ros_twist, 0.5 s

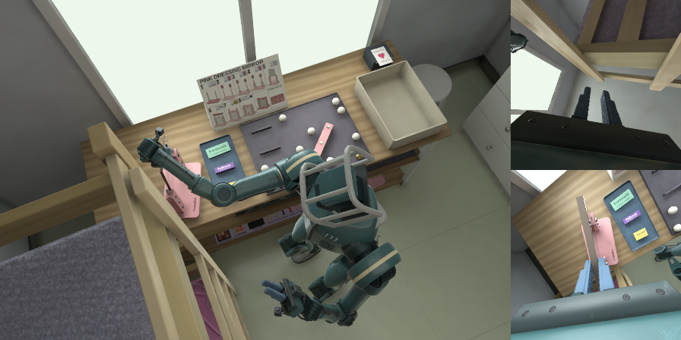R 467 -566 416, -9 -25 -96, -85 52 -5, 11. L 396 89 567, 44 -57 69, 24 82 53, 20. Base. Camera 454 247 1800, -18 -37 -91, -84 54 -6

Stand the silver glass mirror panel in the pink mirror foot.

right_twist: {linear: {x: 0.022, y: -0.010, z: -0.106}, angular: {x: 0.05, y: 0.10, z: 0.00}}
right_gripper: {position: 0.000}
left_twist: {linear: {x: 0.000, y: 0.000, z: 0.000}, angular: {x: 0.00, y: 0.00, z: 0.00}}
left_gripper: {position: 0.020}
cmd_vel: {linear: {x: 0.000, y: 0.000}, angular: {z: 0.000}}
